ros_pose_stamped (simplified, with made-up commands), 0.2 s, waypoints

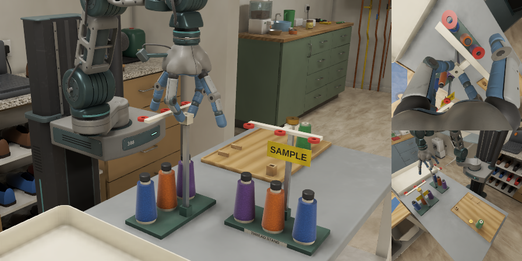R 521 -193 1086, 0 0 -100, 3 100 0, 20, tips 0 -20 156, 98 0 155, 0 19 157, -97 0 156. Base. Camera 1130 -1015 1398, -55 77 -33, 81 58 1
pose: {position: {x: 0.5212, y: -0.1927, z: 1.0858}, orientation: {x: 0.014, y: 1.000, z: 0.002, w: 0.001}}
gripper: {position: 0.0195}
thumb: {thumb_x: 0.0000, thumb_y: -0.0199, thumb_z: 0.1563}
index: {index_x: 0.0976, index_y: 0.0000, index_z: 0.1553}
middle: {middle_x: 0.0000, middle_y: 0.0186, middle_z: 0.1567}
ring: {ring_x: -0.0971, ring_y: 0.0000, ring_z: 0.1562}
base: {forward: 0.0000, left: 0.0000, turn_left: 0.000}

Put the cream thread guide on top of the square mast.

pose: {position: {x: 0.5205, y: -0.1924, z: 1.0832}, orientation: {x: 0.014, y: 1.000, z: 0.002, w: 0.000}}
gripper: {position: 0.0057}
thumb: {thumb_x: 0.0000, thumb_y: -0.0036, thumb_z: 0.1480}
index: {index_x: 0.0975, index_y: 0.0000, index_z: 0.1553}
middle: {middle_x: 0.0000, middle_y: -0.0099, middle_z: 0.1380}
ring: {ring_x: -0.0971, ring_y: 0.0000, ring_z: 0.1563}
base: {forward: 0.0000, left: 0.0000, turn_left: 0.001}
